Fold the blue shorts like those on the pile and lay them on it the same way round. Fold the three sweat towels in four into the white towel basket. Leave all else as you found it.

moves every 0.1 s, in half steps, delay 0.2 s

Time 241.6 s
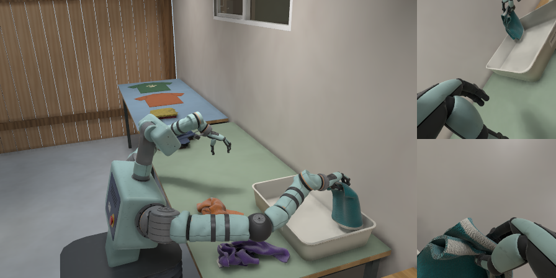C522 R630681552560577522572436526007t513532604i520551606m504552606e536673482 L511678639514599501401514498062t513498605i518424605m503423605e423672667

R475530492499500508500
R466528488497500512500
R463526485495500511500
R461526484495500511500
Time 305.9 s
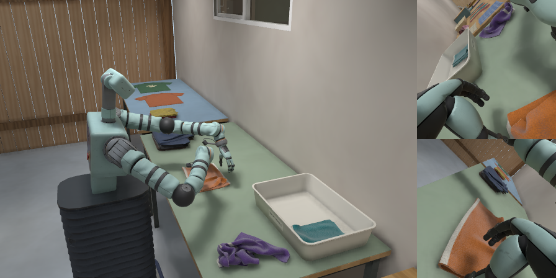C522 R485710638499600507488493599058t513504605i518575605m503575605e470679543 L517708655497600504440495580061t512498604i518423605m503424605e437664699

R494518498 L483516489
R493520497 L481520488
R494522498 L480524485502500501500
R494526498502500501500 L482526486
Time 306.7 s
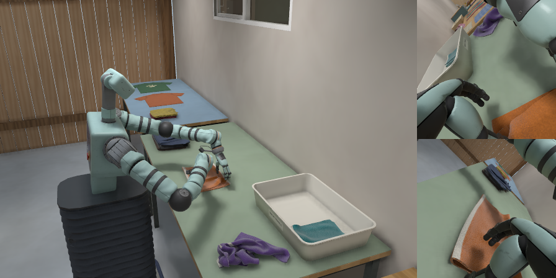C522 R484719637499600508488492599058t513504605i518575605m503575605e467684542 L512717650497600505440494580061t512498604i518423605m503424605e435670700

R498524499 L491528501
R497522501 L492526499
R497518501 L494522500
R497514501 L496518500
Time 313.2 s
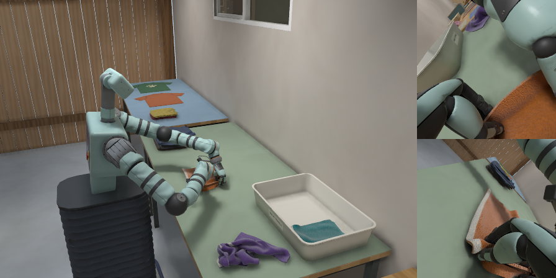C522 R483729638499600508488492599003t511539604i516554605m503555605e463690543 L509730649497600505440494580004t514481604i517464603m504465604e433676698

R498484506498500499500 L497482507
R495474511496500498500 L495472511498500499500
R492466514 L490464513
R490462515496500498500 L487462516496500498500
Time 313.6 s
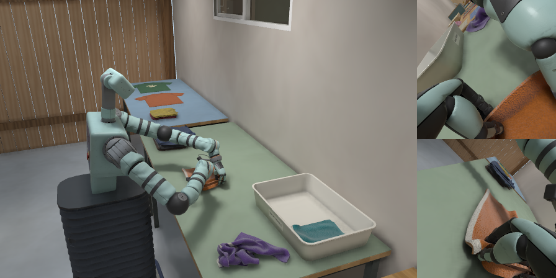C522 R484728639499600508488492599003t511539604i516554605m503555605e464689544 L509728650496600505440494580004t514481604i517464603m504465604e433675699

R490460520496500498500 L488462519494500498500
R490462524496500498500 L489462521494500498500
R488466525494500498500 L488464525496500498500
R486466529494500498500 L487466527496500498500
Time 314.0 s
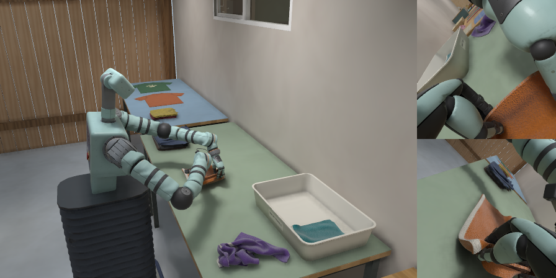C522 R482720642500600505488495599003t511539604i516554605m503555605e468685547 L507720653498600502440498580004t514481604i517464603m504465604e432674706

R485466531494502498500 L486468529494502498500
R485470533494502498500 L485470533493502497500m501508495
R484474534494502498500 L483472532494502500500
R484476534494502498500 L485476533494502500500
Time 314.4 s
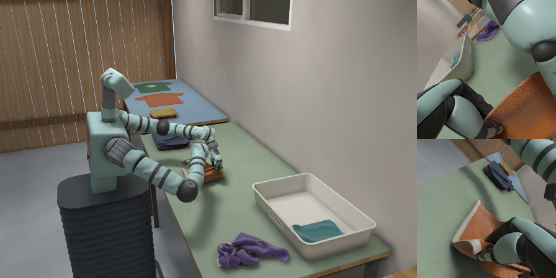C522 R479713648502600501489500599003t511539605i516554605m503555605e473681553 L505713659500600498441502580004t514480604i517463604m504464604e429673714

R485478531494502498500 L486480529494502498500
R486484529496502498500 L488484525494504498500
R488488523496502498500 L489486521
R493490512 L493492512
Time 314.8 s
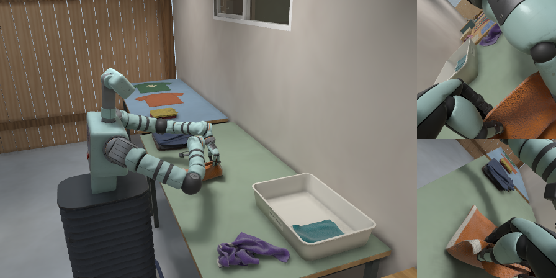C522 R477708656504600496490504599003t511539605i516554605m503555605e477677562 L502708666502600493442506581004t514480604i517463604m504464604e425673721

hold
Li497518489
R498498499
hold
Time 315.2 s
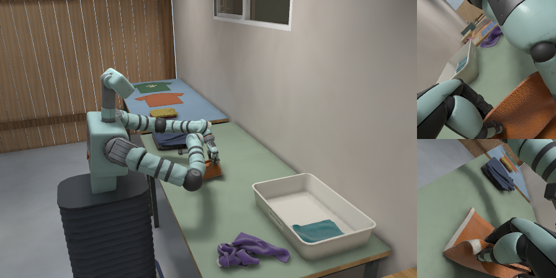C522 R476707658504600495491505599003t511539605i516554605m503555605e478676566 L501707668502600492443507582004t514480604i517463604m504464604e424673723

hold
L498498499
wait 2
R494496509496502498500 L494498509496500498500
R490496520494502498500 L491496518494500498500
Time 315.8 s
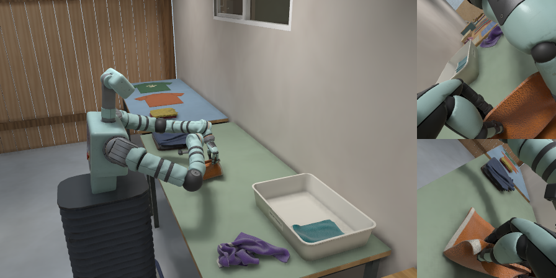C522 R476707658504600495491505599003t511539605i516554605m503555605e478676566 L501708668501600492443507582004t514480604i517463604m504464604e424673723

R489496528494502498500 L488496525494502498500
R487496532494502498500 L488496530494502498500
R486496533493502497500 L486496533493502497500
R485496537493502497500e501496550 L484496534493502497500
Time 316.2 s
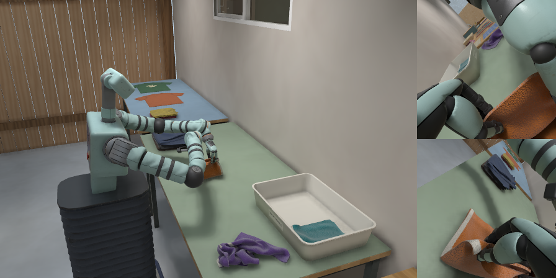C522 R474707663505599491492509599003t511539605i516553605m503554605e479674571 L499707672503599489444511582004t514480604i517463604m504464604e421674726

R482496538493502497500e498498553 L483496536493502497500
R482498538493502497500 L485496537493502497500t502468488
R483502541493502497500 L485502537492504499500
R483508541493502497500 L484510539492504499500
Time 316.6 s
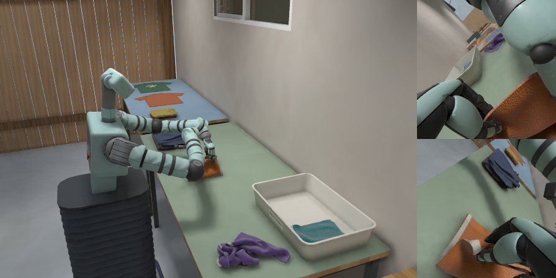C522 R471707671507599485494515599003t511538605i516553605m503554605e479673581 L496707680505598483445517582003t514479604i517464603m504463605e416676731

R483514541494502498500 L484516539493502497500
R484518539495502496500 L485520537494502498500
R484522534495502496500 L486522533494502498500
R485522531494502498500 L487522527494502498500
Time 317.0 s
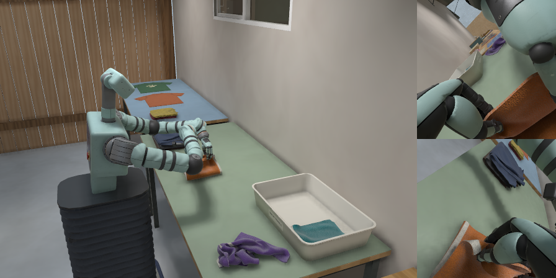C522 R468710680509597479496521598003t511538605i515553605m503554605e478671593 L493710689507597477447523582003t514479604i517463604m504463605e410680734

R489524526494502498500 L488524523496502498500
R492524520496502498500 L492524520496502498500
R493524517496502498500 L493524517496502498500
R492524514496502498500 L493524512496500498500
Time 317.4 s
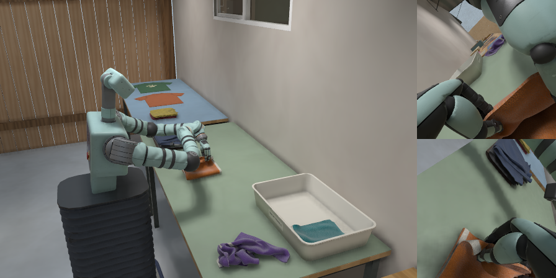C522 R465716687510596475498526597003t511538605i515553605m503554605e474672602 L491716695508596473449527582003t514479604i517463604m504462605e406683735

R494522510 L494522509496500498500
R495516507499500497500 L495516507
R497508503498500499500 L497508503
L498500499500500500500
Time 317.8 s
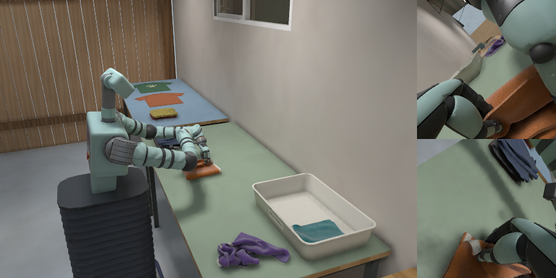C522 R464722690511595472499528596003t511538605i515553605m503554605e471674607 L490722698509595470450531581003t514479604i517463604m504462605e404686734

hold
R498496495501500498500
hold
hold
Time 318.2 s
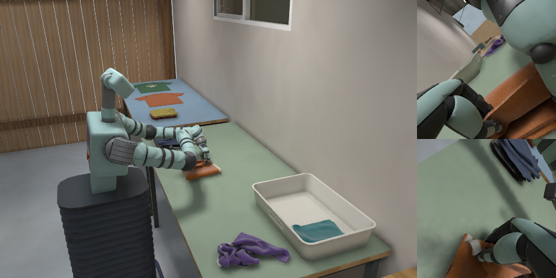C522 R464722691511595472499529596003t511538605i515553605m504554605e470675608 L490723699509595469450531581003t514479604i517463604m504462605e404687734

hold
hold
hold
R502498496 L500496496
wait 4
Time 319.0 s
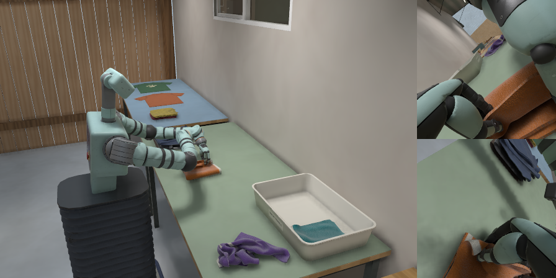C522 R464723690511595472499529596003t511538605i515553605m504554605e470675608 L490723698509595469450531581003t514479604i517463604m504462605e404687734

R500494496t505526487i501484494m500492497 L500494496t501473490i498514492m501506495
R500492494t503504497i502499499m500503499 L500492494t500490498i500493502m499488501
R501492492t502479501i502516501m500515501 L500492494t499510501i501471503m500473501
R499494493t502468500i501522500m500520500 L499494493t498519501i500467502m501465501
R498494495t502466499i501523500m500519500 Lt498524500i499470499m501474499
Rt500477498i500512499m500510499 L499496497t499514500i499482498m501485499
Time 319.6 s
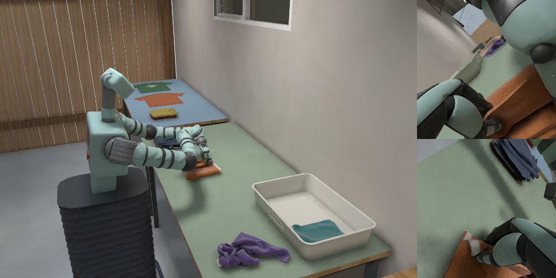C522 R464722690511595472500529596009t512535605i517555605m503558605e471674607 L490722698508595469450531581010t514477604i518455606m502452606e405687734

Rt499490499i500504500 Li500492499m501494499
Ri500499500 Lt500500499
Lt500499500
Rt500501500
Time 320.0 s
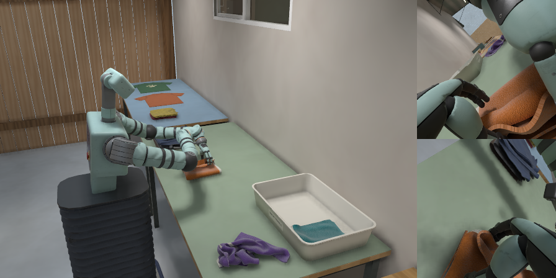C522 R464721689511595472499529596060t513503604i518576605m503575605e471674607 L490722698509595469450531581059t513498605i517425605m503426606e405687734

hold
R498498499
R495498507506500502500 L496496505504500502500
R492496514511500505500 L492496514509500504500
R491496518515500506500 L490494520515500506500
R490496520517500507500 L489494521519500508500
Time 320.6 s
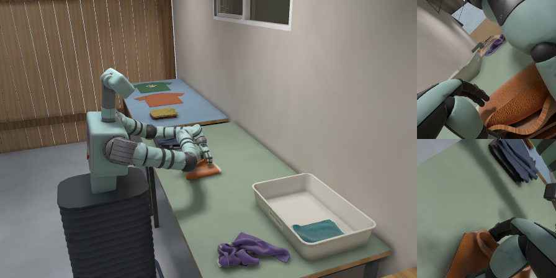C522 R464722691510596474499526597059t512504605i518575605m503575605e471675607 L490722699508596471450528582059t513497605i518425606m504425605e405686734

R490496520519500508500 L489496521519500508500
R490494520521500506500 L489494521520500508500
R492490520523500507500 L490488520522500509500
R491484518522500509500 L490482520520500508500
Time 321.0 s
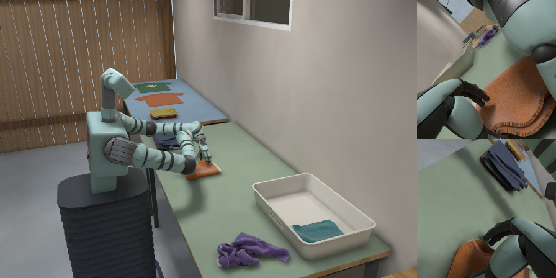C522 R461721696505599487498513599059t512504604i518575605m503575605e469678606 L487722704502599484448515584059t513497605i518425606m504425605e404682737

R493478512517500507500 L493478512517500507500
R496474505513500505500 L496474505513500505500
R498466499 L498464499
R500458496 L498458495504500502500
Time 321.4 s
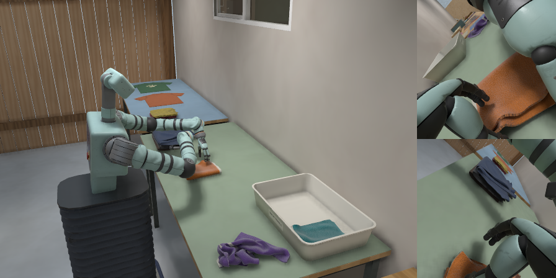C522 R460718701499600501498499600059t512504604i518575605m503575605e469681604 L486718709496600498448499585059t513497605i518425606m504425605e405677740

R500454496 L500454494
R499452493 L500452494
R501452492 L500452494
R500460494 L499460493
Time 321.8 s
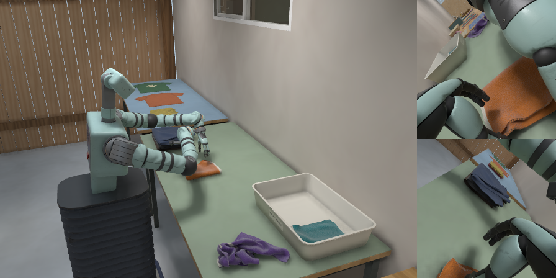C522 R460709700498600503497497600059t512504604i518575605m503575605e471678604 L486709708495600501448497585059t513497605i518425606m504425605e407671742

R500476496 L500474494
R499490497
hold
hold
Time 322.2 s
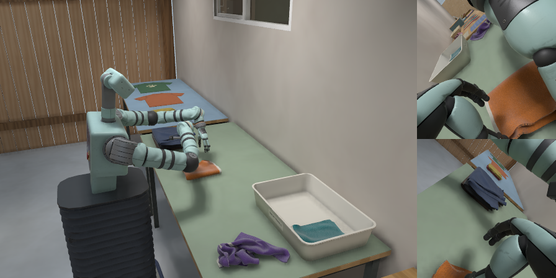C522 R460703700498600503498497600059t512504604i518575605m503575605e473674604 L486703708495600501448497585059t513497605i518425606m504425605e408667742

R499498491503506499500t500498500i500501500m500501500 L494490504499496497500
R499498487503512499500 L490484509499492497500
R498496484503516499500 L488480513499488497500
R497498481503518497500 L488478514497486497500
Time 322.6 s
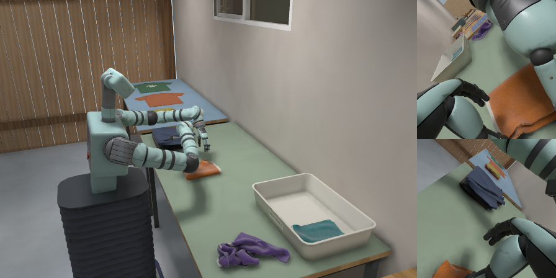C522 R460703699498600504501496600060t512503605i518575605m503576605e473674603 L486702709496600500446498584059t513497605i518425606m504425605e407667743

R499500482503518497500 L486478518499486497500
R499498480503520499500 L486476518499484497500
R499500480503522499500 L486476518498482495500
R499502480503522497500 L486474518498482495500
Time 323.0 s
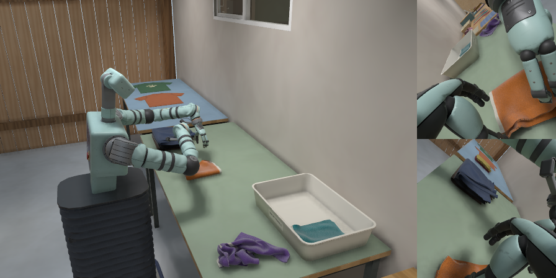C522 R460703696501600506515494599061t512502605i518576605m503576605e474676600 L483698713498600499437500578059t513497605i518425606m504425605e402666747

R499502480503524497500 L486474518498482495500
R499502480503524497500 L484476519497482497500
R499504480503526497500 L484476519497480497500
R501506481503526497500 L486478518498478495500
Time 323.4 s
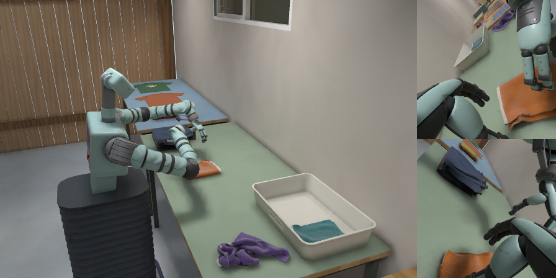C522 R460704692503600509532491594061t512502605i518576605m503576605e473678597 L480693717503600497427504568059t513497605i518425606m504425605e395664751

R501508481503526497500 L486480518500478496500e472482515
R500508483502528496500 L484478517499478497500
R500508483503528497500 L485478516499478497500
R500510485503528497500 L485478516499478497500
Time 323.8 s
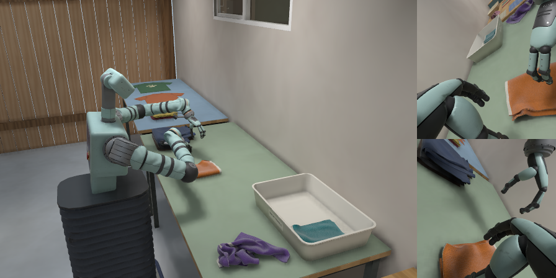C522 R461706688507599510550487585061t512502605i518576605m503576605e472682595 L477689722506600497417507555059t513497605i518425606m504425605e388660755

R500512485503526497500 L485480516499478497500
R500512485503526497500 L485480516499478497500
R501514487503528497500 L486480514499478497500
R500514489503528497500 L486482514501478498500
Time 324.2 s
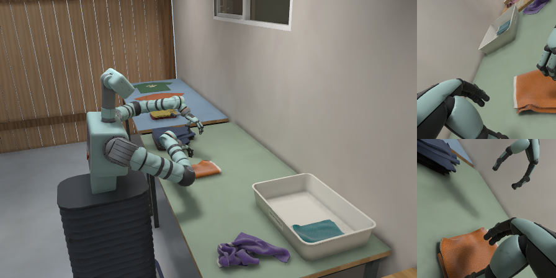C522 R462709685511599511567484572061t512502605i518576605m503576605e469687596 L474685726509600497409510539059t513497605i518425606m504425605e381656757

R500514489503526497500 L486484514501478498500
R500514489503524497500 L488486513499480497500
R501516492502524496500 L489486511499480497500
R500518494502522496500 L488486508498482499500
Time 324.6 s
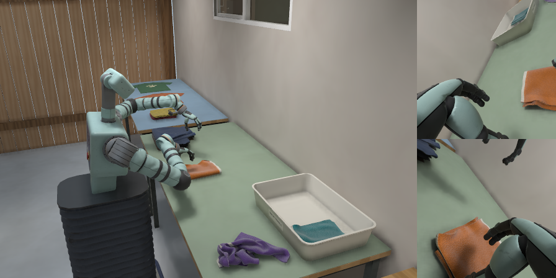C522 R462713683515598511580481556061t512502605i518576605m503576605e463694597 L471681730511599498403511523059t513497605i518425606m504425605e376652758

R500522494503518497500 L488488508498482499500
R500528494502514496500 L491490507501482498500
R502534494501510498500 L491490505501486498500
R502538494501508498500e497502497 L491492505499486497500
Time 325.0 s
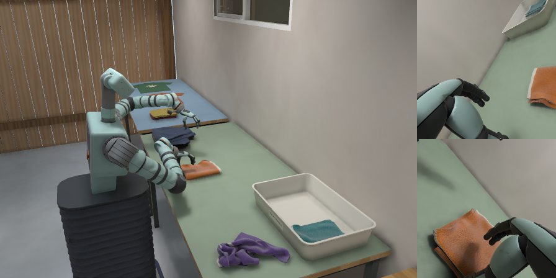C522 R463718682519598510588478543061t512502605i518576605m503576605e458699599 L469679732513599499401513509059t513497605i518425606m504425605e372649759

R502536496501508498500e499500497 L492492503499488497500
R502530496500506500500 L493492501501490498500
R501516498500504500500
hold
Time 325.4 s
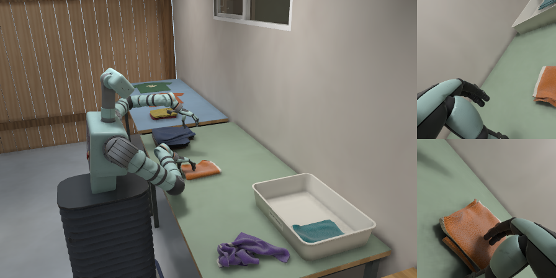C522 R464727682521597509590477537061t512502605i518576605m503576605e456700598 L468678734515599500401515499059t513497605i518425606m504425605e370647759

hold
hold
R499500497
R499502497t501500500
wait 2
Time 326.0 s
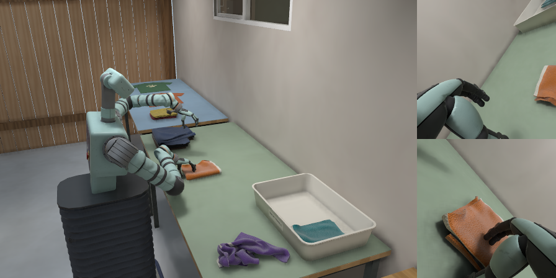C522 R464728682521597508591477536061t512502604i518576605m503576605e455701598 L467678734515599500401515497059t513497605i518425606m504425605e369647759

hold
Rt500505500i500494500m500495500
R501502498499498502500
R503502499498498504500i500494500
R504500500498500504500t500505500i500494500m500495500
R503500499498500504500t500505500m500495500
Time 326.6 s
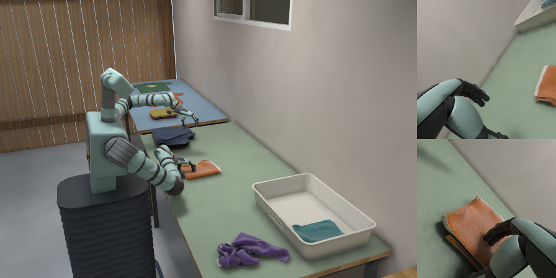C522 R464728682520598508591479537057t512504604i518573605m503574605e456701598 L467678734515599500401515497059t513497605i518425606m504425605e369647759

R501500498498500504500t500505500i500494500m500495500
R501500498498500504500t500505500m500495500
R501500498t500505500i500495500
R501500498502500501500t500504500i500495500m500496500
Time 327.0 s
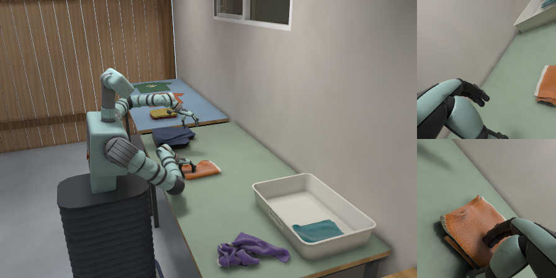C522 R465729682517598507591482537047t512509604i518569605m503569605e456700598 L468678734515599500401515497059t513497605i518425606m504425605e369647759

R501500498t500504500i500495500m500496500
R501500498501500498500t500504500i500495500m500496500
R501502498t500504500i500495500m500496500
R501502498t500504500i500495500m500496500
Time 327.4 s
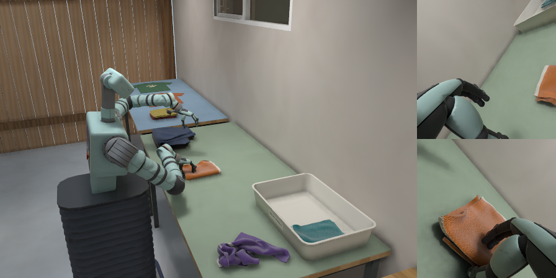C522 R465729682516598507591482537040t513513604i518566605m503566605e456700598 L467678734515599500401515497059t513497605i518425606m504425605e369647759

R501500498501500498500t500504500i500495500m500496500
R501500498t500504500i500495500m500496500
R501502498t500504500i500494500m500495500
R501502498501500498500t500504500i500494500
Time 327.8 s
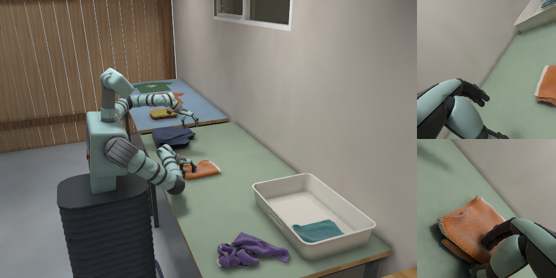C522 R466729682518598508591480537034t513517605i518563606m503564605e456700598 L467678734515599500401515497059t513497605i518425606m504425605e369647759

R501502498t500505500i500493500m500495500
R501502498501500498500t500505500i500493500m500495500
R501502498501500498500t500505500i500494499m500495500
R501502498501500498500t500506500i500497499m500495500
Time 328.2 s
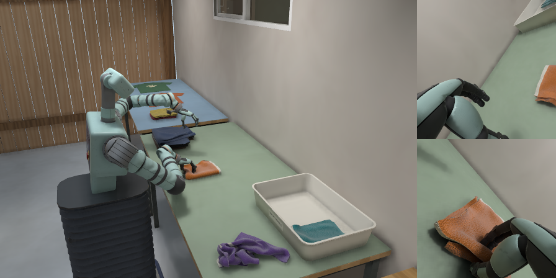C522 R466729683520598508590478537029t513519605i518561606m503561605e457700598 L467678734515599500401515497059t513497605i518425606m504425605e369647759

R501502498501500498500m500494500
R501502498502500496500t500507499
R501502498502500496500t500508499m500498499
R501502498502500496500m500499499
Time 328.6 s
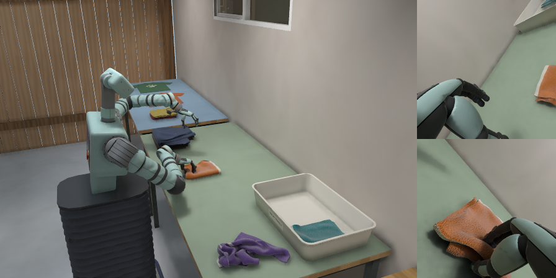C522 R467729683522597509590476536023t512523605i518558606m504558606e457700598 L467678734515599500401515497059t513497605i518425606m504425605e369647759

R501502498502500496500t501507499
R501502498502500494500t501507500
R501502498502500494500t501506498i500497499m500498499
R501502498502500494500t502518493i499488497m500494498
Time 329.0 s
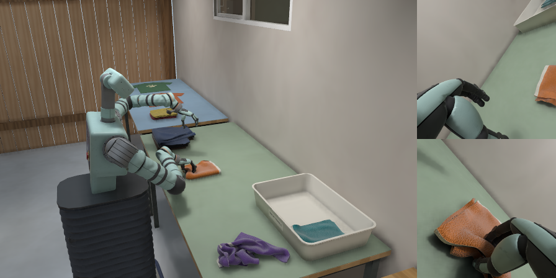C522 R467729683526596510589472536018t512527605i518558605m504557605e457700598 L467678734515599500401515497059t513497605i518425606m504425605e369647759

R501502498502500494500t504528487i499481494m500489497
R501500498503500497500t504530484i499479492m500488496
Rt504528486
R499502497500500500500i499481493
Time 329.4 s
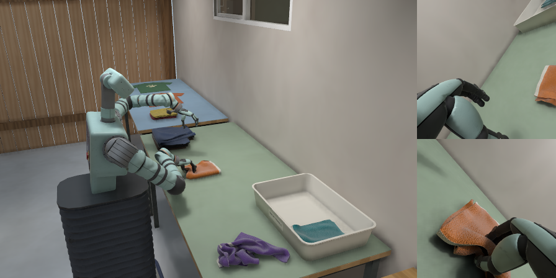C522 R468729683531594512588467536012t512531604i518556605m503556605e457700598 L467678734515599500401515497059t513497605i518425606m504425605e369647759

hold
hold
R501500498
hold
hold
